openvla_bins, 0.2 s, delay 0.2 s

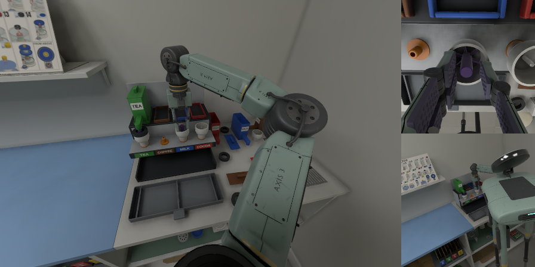R -77 -37 563, 0 79 62, 98 -13 16, 29. Base. Head 13 38. Camera 547, 0 -79 -62

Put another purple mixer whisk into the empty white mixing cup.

139 116 119 128 133 132 72 128 128 128 128 128
